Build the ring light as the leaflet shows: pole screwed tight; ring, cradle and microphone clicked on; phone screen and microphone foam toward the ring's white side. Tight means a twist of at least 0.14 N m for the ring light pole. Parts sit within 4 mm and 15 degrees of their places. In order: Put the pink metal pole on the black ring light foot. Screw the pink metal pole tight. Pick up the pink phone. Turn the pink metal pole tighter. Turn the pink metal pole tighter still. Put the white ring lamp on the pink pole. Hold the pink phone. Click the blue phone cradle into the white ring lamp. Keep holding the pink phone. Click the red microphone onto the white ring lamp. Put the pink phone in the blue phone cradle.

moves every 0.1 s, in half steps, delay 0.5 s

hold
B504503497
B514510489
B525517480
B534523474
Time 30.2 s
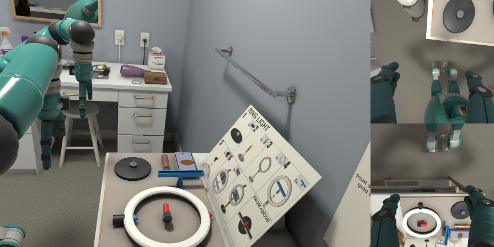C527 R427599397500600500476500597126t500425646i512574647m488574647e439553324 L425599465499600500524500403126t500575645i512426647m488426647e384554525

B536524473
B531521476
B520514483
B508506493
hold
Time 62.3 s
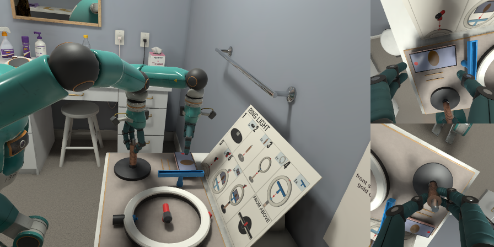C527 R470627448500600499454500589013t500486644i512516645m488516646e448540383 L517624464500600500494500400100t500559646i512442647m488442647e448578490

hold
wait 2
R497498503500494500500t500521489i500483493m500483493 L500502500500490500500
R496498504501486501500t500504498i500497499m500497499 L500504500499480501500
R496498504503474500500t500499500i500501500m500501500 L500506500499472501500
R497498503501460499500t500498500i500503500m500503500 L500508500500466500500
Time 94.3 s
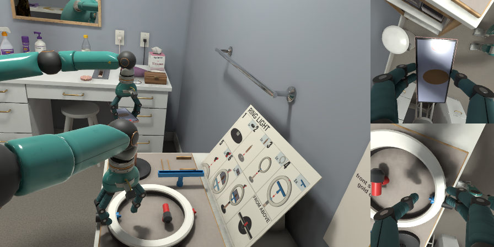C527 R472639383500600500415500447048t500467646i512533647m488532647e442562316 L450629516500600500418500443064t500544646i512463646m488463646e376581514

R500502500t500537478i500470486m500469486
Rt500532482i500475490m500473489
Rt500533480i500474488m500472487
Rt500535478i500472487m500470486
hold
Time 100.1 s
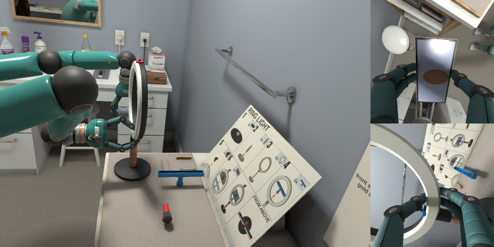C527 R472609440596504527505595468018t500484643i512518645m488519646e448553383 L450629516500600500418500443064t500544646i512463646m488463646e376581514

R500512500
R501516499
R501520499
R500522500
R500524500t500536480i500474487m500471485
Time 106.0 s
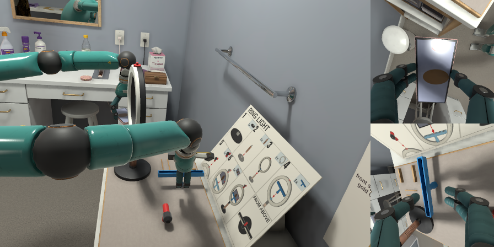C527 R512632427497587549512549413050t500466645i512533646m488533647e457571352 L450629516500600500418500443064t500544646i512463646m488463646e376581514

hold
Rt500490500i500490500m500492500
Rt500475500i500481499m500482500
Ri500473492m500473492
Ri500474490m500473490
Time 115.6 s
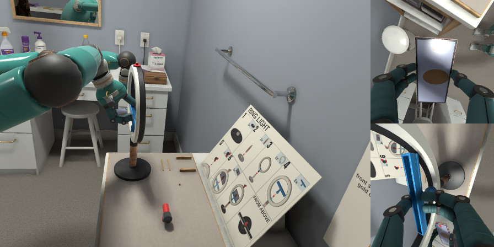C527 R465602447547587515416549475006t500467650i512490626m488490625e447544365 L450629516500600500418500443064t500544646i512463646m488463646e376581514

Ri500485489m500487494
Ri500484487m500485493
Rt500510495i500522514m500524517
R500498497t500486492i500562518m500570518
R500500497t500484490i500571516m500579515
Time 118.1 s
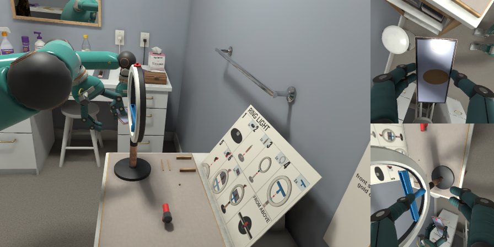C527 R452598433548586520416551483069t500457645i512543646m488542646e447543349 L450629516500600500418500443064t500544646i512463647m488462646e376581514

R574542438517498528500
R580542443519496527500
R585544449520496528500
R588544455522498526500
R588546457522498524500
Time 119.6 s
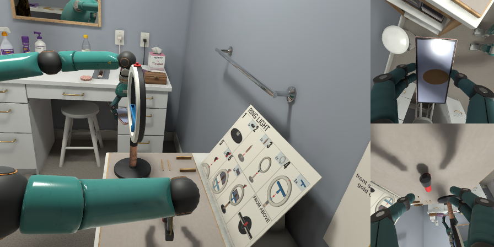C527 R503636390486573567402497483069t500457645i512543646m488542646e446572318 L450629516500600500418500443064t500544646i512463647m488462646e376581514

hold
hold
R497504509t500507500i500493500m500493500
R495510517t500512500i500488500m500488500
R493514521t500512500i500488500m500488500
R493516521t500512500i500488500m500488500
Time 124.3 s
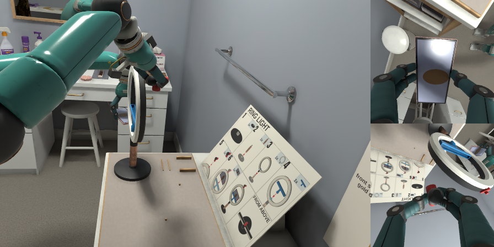C527 R486553424540573555435481574010t500489643i512515646m488515646e442546329 L450629516500600500418500443064t500544646i512463647m488462646e376581514

R467500546498514493500
R476502530499508496500
R487504513499504499500
Rt500528483m500468481
hold
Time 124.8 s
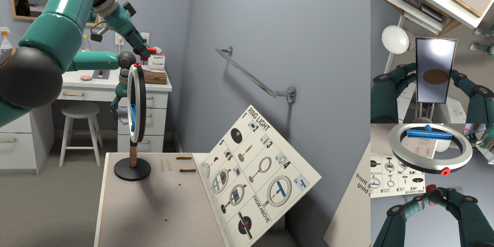C527 R474543444557571540457485589010t500489643i512515646m488515646e444538354 L450629516500600500418500443064t500544646i512463647m488462646e376581514

R500500500
R500500500500500500500
hold
R500500500
Lt500474494m500519497
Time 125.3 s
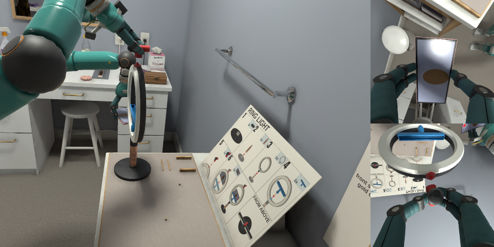C527 R470544448561570537460487591010t500489643i512515645m488515646e443536359 L450629516500600500418500443064t500544646i512463647m488462646e376581514

hold
R499504501503500500500
R496508501507498501500
R496510501507498501500 Lt500477496i500520497
R497510500504498501500 Li500519497m500519497
R499510501 Lt500478496m500518497
R500510500
R500510497t500528484i500470483
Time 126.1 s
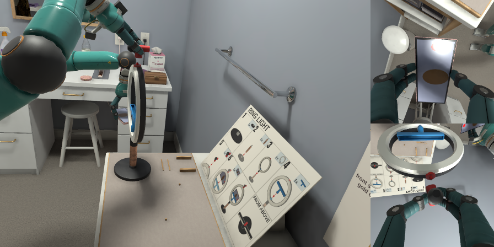C527 R470544448561570538460485591010t500489643i512515645m488515646e443537358 L450629516500600500418500443064t500543645i512462647m488462646e376581514

R500510497
R500510500
R499510501
R501514501
R501518501
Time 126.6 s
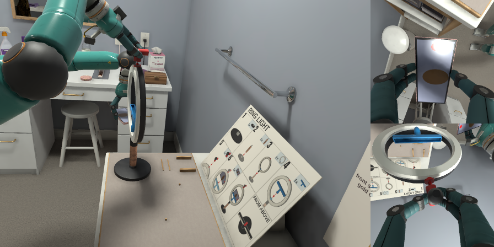C527 R470547449560569541459482590010t500489643i512515645m488515646e444538357 L450629516500600500418500443064t500543645i512462647m488462647e376581514

R501522501
R503526503
R503530503t500532479i500472486m500471486
R503534503
R504536504
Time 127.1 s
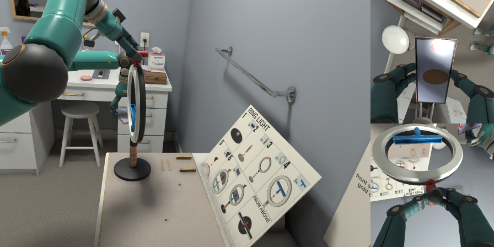C527 R470548448560568541459482589010t500488643i512515645m488515645e444539356 L450629516500600500418500443064t500543645i512462647m488462647e376581514

R503536506
R503502503499500501500
R504502504496500501500
hold
hold
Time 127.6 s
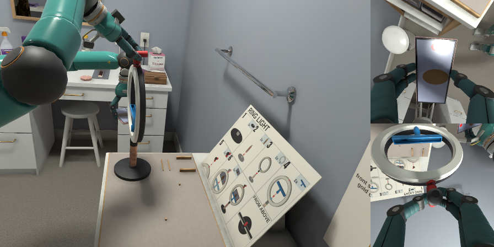C527 R469549448561567543459480589010t500489643i512516646m488515645e445539355 L450629516500600500418500443064t500543645i512462647m488462647e376581514

Rm500469484
hold
R500504503497500503500
R500502503
R501498504
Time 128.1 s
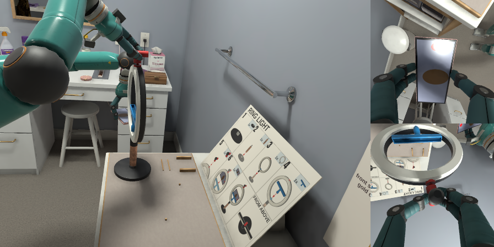C527 R470548448561568542459481589009t500489642i512516646m488516646e445539356 L450629516500600500418500443064t500543645i512462647m488462647e376581514

L500500500
R500500500
R500504500
R500508500
R500510500
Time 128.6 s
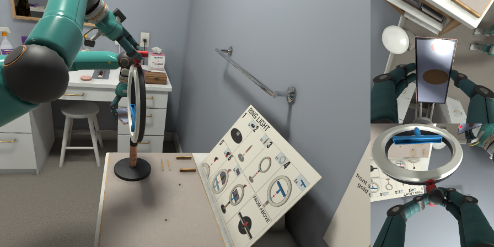C527 R470548449560569541460482590009t500489642i512516646m488516646e445539357 L450629516500600500418500443064t500543645i512462647m488462647e376581514

R500510500
R500510500
R500514500
R501520501
R501524501
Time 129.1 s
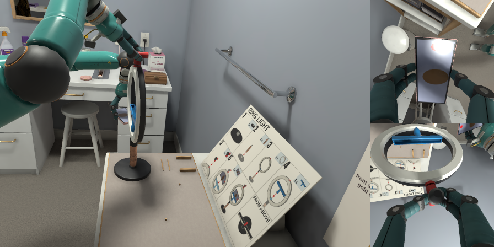C527 R470549449560569541460482590009t500489642i512516646m488516646e445539356 L450629516500600500418500443064t500543645i512462647m488462647e376581514

R501528501496500501500
R503532503
R503532503
R501500501499500501500
R503500503497500503500
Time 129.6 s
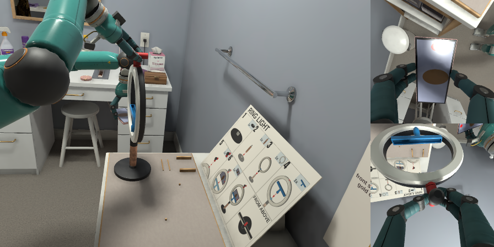C527 R470550448561568542459481589009t500490642i512516646m488516646e445540356 L450629516500600500418500443064t500543645i512462647m488462647e376581514

hold
hold
hold
hold
R500500500497500500500t500529482i500472487m500472486
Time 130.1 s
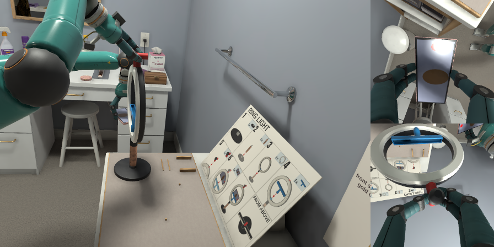C527 R470550449560568542460481589009t500490642i512516646m488516646e445540356 L450630516500600500418500443064t500543645i512462647m488462647e376581514

R500496500t500524486i500477489m500476488
Rt500520490i500480492m500480491
R500494500t500517492i500483493m500482493
Rt500515493i500485494m500484494
Rt500514494i500487495m500486495
Rt500512495i500488496m500488495
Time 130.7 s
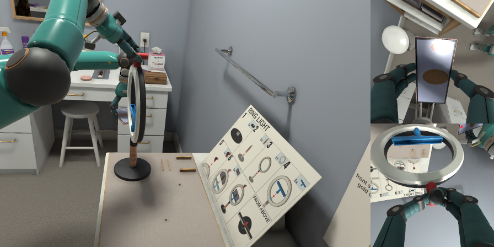C527 R470550449560569541460482590010t500489642i512516646m488516646e445540356 L450629516500600500418500443064t500543645i512462647m488462647e376581514

Rt500511496i500490497m500489496
Rt500508497i500493497m500492497
R500500500t500503499i500497499m500497499 L499498499503500497500
R500502500t500500499i500501500m500501500 L497494494506500494500
R499500499t500498500i500502500m500502500 L494490492508500491500
R496498499t500497500i500503500m500503500 L494488489510502487500
R491494494t500496500i500504500m500504500 L491486486512502484500
R487488490t500485501i500513500m500512500 L490484482515500481500
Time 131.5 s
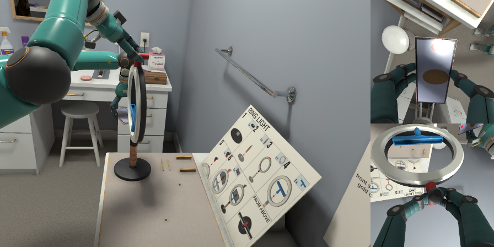C527 R470549449560569541460482590012t500488644i512516647m488516647e445540357 L450629516501600501418501443064t500543645i512462647m488462647e375581514

R481480488t500477501i500520500m500519500 L490480476517500480500
R477476483500498500500t500480501i500521499 L488480475517502480500
R474478481503490500500i500511500 L488480472514502480500
R477482478507480498500i500503500 L488480469514502480500
R487484476513474496500 L487478468515502479500
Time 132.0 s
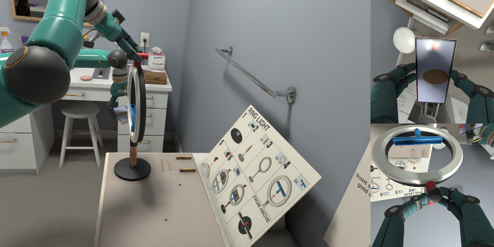C527 R468548448560569541460482590024t500481644i512522647m488521647e445539356 L449626513514598512419518445064t500543645i512462647m488462647e368580521

R494488475515470495500 L487476465515502479500
R501492476515468495500 L487476462514502480500
R508498477514468494500 L485476461514502480500
R514502480515468493500 L485478458514502480500
R517504480515468493500 L485478455514502480500
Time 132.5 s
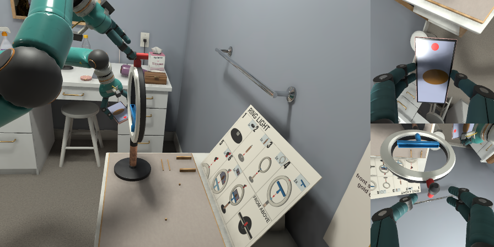C527 R462542443555565552448478583060t500462645i512539647m488537647e444540347 L446621505534591525424542451064t500543645i512462647m488462647e361578526

R521506478515470493500 L486476451514502480500
R524510478515470493500 L488474446514502477500
R525512480517468491500 L488474444514502477500
R525516480517468491500 L489476439512504479500
R526518478515470490500 L492476436512504479500
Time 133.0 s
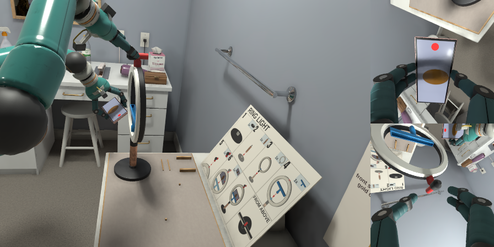C527 R464542437539553575425472559060t500462645i512538647m488538647e445551330 L442614494551578536433563459064t500543645i512462647m488462647e360576526

R528522477515470490500 L497476434512504479500e543478461
R526526475517470491500 L504478429512504479500e546454447
R525530474517470491500e490518476 L512478430512502479500e546444438
R522532474517470488500 L520480436512502479500e543444433
R522536474517470488500 L530480440514502480500e540444427
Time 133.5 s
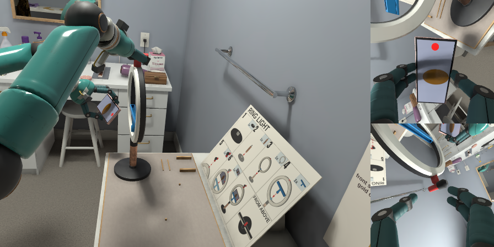C527 R470545432517538591409471530060t500462645i512538647m488538647e442560317 L439607479568560543448580470064t500543645i512462647m488462647e367574521

R519544471517470488500 L534480447514502480500e533444423
R518548470518470490500 L536476451514502477500e526444422
R515558467518470490500 L532472453514502477500e520448419
R514562466520470488500 L527468454512502479500e514452419
R515572464520470488500 L523466456512500479500e510456421
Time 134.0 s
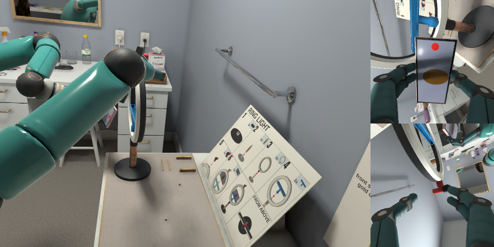C527 R476553425493523597403476498060t500462645i512538647m488538647e440566311 L444600461579539547465592482064t500543645i512462647m488462647e379560503

R516578466520472488500 L520464456512500479500
R519574471517476488500 L516466460511500480500
R519564480513480490500 L512470467510500484500
R514546488508486494500 L507478476505500489500
R510532493506490497500 L503484483503502491500
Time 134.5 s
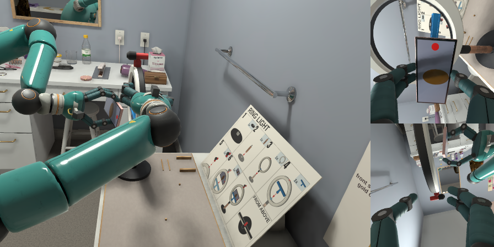C527 R480569416467506594406489468060t500462645i512538647m488538647e443574312 L453592448586515550486599494064t500543645i512462647m488462647e385547481

R506516497 L500492492
R503506500 L499496499501500499500
L500500500
R500500500 L500500500
hold
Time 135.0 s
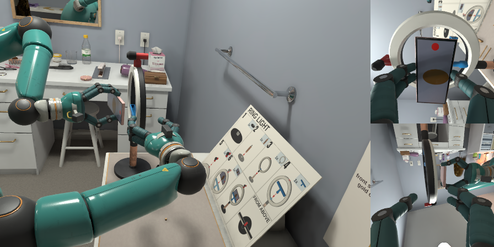C527 R484583410452498588412500452060t500462645i512538647m488538647e449585319 L456584440587500550500600501064t500543645i512462647m488462647e387545471

hold
R486500523t500505501i500495500m500495500 L514500511
R473498549501498499500 L530500521501500499500
R462498569503496500500i500495500m500495500e507500515 L536498526
R459498577t500505500i500495500m500495500 L532498522
R460496573t500506500i500494500m500495500 L523498514500502500500
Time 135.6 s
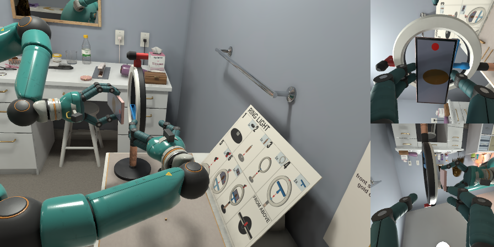C527 R485584410452498588412500452060t500462645i512538647m488538647e449586320 L456584439587499550500600502064t500543645i512462647m488462647e387545471

R463498561m500494500 L514500508
R472498543t500506500i500494500m500494500 L507498504
R485500527t500506500i500494500m500494500
R493500513t500506500i500494500m500494500
Rt500506500i500494500m500494500
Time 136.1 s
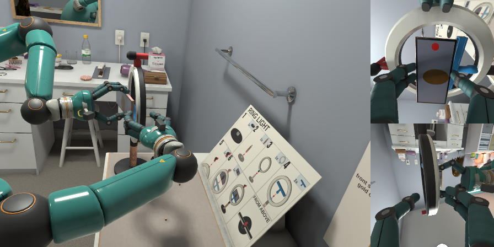C527 R476584426450497587413501450048t500468646i512533647m488532647e451587324 L463584445587498550501600503064t500544645i512462647m488462647e387546474

Rt500506500i500494500m500494500
Rt500506500i500494500m500494500
Rt500506500i500494500m500494500 L500500500
Rt500506500i500494500m500494500
Rt500506500i500494500m500494500
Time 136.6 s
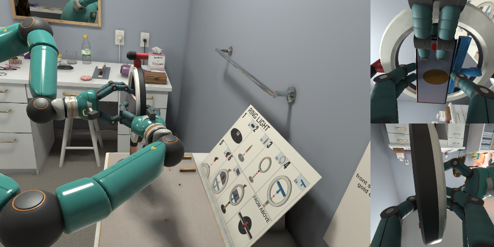C527 R471584435450497587413501450031t500477646i512524647m488524647e452587326 L465584445587498549501600503064t500543645i512462647m488462647e387546474

Rt500506500i500494500m500494500
Rt500506500i500494500m500494500
Rt500503500i500494500m500494500
Rt500500499i500496499m500499499
Rt500516492i500488494m500488494
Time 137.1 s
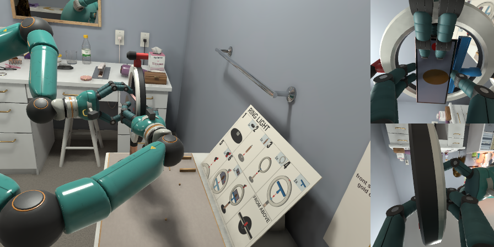C527 R471584434450497587413501450014t500485646i512516647m488515647e452587326 L464584445587498549501600503064t500543645i512462647m488462647e387546474

Rt500531481i500478488m500477488
Rt500540471i500470482m500470482
Rt500538472m500470482
hold
Rt500536473i500470482 Lt500483498i500514497m500513498
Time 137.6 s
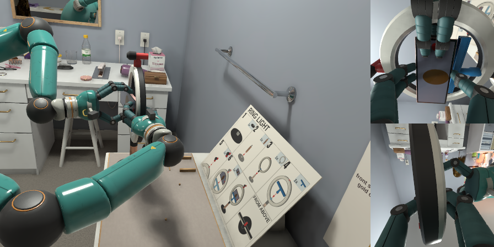C527 R471584434450497587413501450006t500488646i512511647m488511647e452587326 L464584445587498549501600503064t500543645i512462647m488462647e387546474

L497500500t500494500i500505500m500505500
L494500497t500501500i500499500m500499500
L491500494t500502500i500498500m500498500
L484500490t500503500i500497500m500496500
L474500486t500503500i500496500m500495500
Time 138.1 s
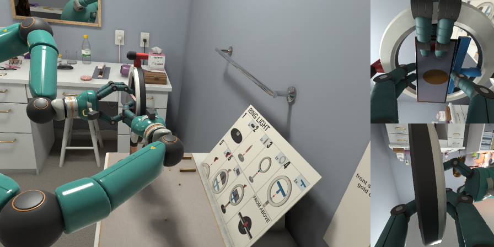C527 R471584435450497587413501450002t500491645i512510646m488510646e452587326 L465584445587498549501600503064t500544645i512462647m488462647e387546474

R500498500 L467502482t500510500i500486500m500487500
L470502482t500507500
L476500485
L486500492
hold
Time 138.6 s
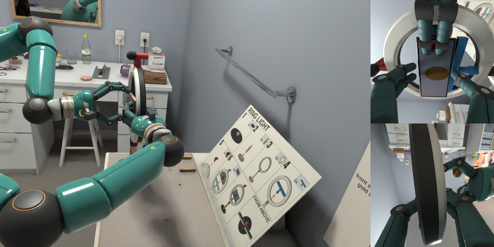C527 R471584434450498587413501450002t500491645i512510646m488510646e452587326 L461584443587498549501600503071t500547645i512459647m488459647e386545473

hold
hold
hold
R501500501501504501500
R503502503501508501500
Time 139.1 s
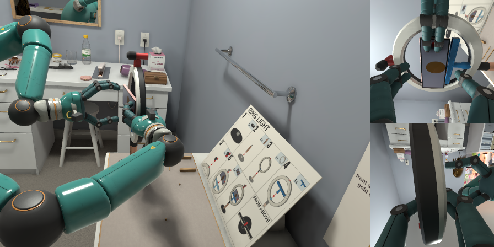C527 R471584434450498587413501450002t500491645i512510646m488510646e452587326 L456584440587498549501600503090t500554645i512447647m488448647e386545471

R506502503501510501500
R506502503504512501500
R506502503504514501500
R504502504503512503500
R504500504501510501500
R503500503501506501500t500535475m500469482
hold
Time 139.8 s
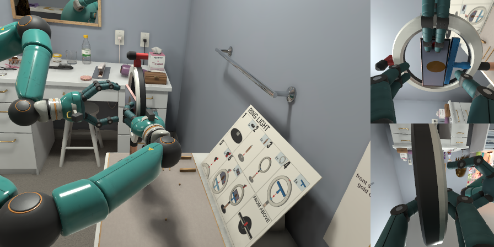C527 R472584435456496590410500456002t500491645i512510646m488510646e451587324 L456584440587498549501600503090t500554645i512447647m488448647e386545471

R500500500
hold
hold
hold
R500502500
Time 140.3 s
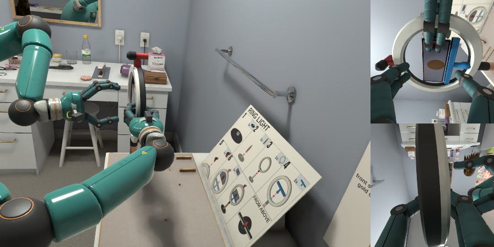C527 R473584436464494593407500464002t500491645i512510646m488510646e450587321 L456584440587498549501600503090t500554645i512447647m488448647e386545471

R500504500503500500500
R501506499503498500500
R500508500
R500508500500500500500
R500508500
R500508500499500499500
R499508501
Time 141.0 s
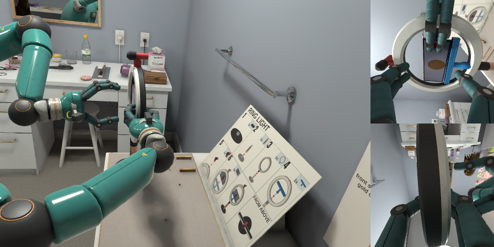C527 R474585436463493593407500463002t500491645i512510646m488510646e450588322 L456584440587498549501600503090t500554645i512447647m488448647e386545471

R499506501497500500500
R500506500497500500500
R500504500
hold
hold
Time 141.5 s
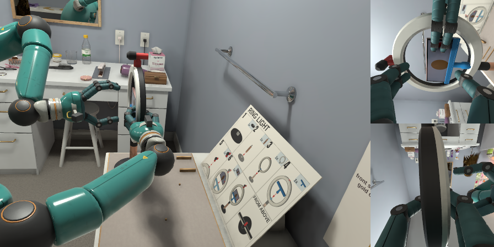C527 R474588436463494593407501463002t500491645i512510646m488510646e450589322 L456584440587498549501600503090t500554645i512447647m488448647e386545471

Rt500528483i500476487m500475487 L499500499
Rt500510496i500491497m500491497 L496502496
Rt500499500i500501500m500501500 L491504494
R501502499t500498500i500502500m500502500 L487504493
R501502496500502500500t500497499i500503499m500503499 L483506492
R503502494499502499500t500497499i500504499m500504499 L480508489e497492483
R504500490499502499500t500487500i500512500m500512500e497488492 L480508486e495488476
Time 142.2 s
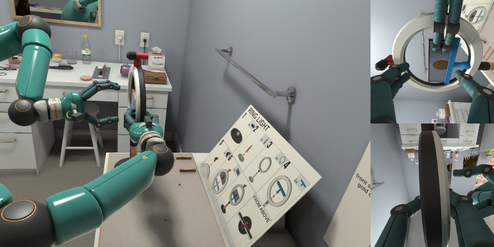C527 R473588436463496593407500463002t500491645i512510646m488510647e450589322 L455584440587498549501600503090t500554645i512447647m488448647e386545471

R504498484t500480500i500519500m500519500 L481506488e497490477
R505498480497504500500t500474500i500525500m500525500 L480506489
R508500474497506500500t500479500i500520500m500520500 L480508489
R511500463496506499500i500513500m500513500 L480508489e500498483
R515500453496506499500 L480506489e497492480
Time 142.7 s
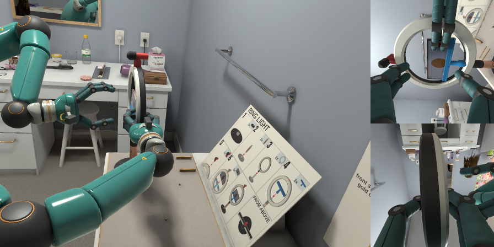C527 R474589435464496593407500464011t500487645i512514646m488514646e449588321 L451586438587498549501600503090t500554645i512447647m488448647e386544468

R517498439 L480506489e497490477
R523500425499502499500 L480508489e497492477
R527500417 L483506489
R527500417 L486506492
R523498425 L491504494
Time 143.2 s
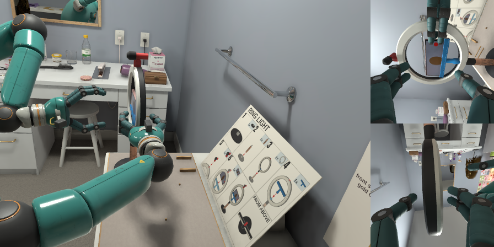C527 R476589428468499595405500468065t500459645i512540647m488540647e445583314 L446588435587498549501600503090t500554645i512447647m488448647e386542463

R519500440 L494502497
R512500464
hold
hold
hold
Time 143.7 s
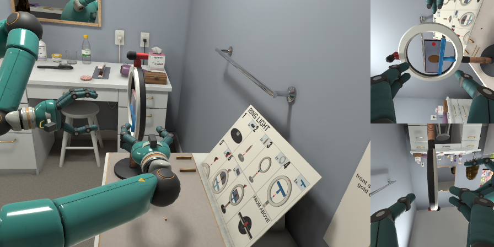C527 R483589407470500595405500470067t500457645i512542647m488542647e439578307 L441589432587498549501600503090t500554645i512447647m488448647e386542459

hold
hold
hold
hold
hold
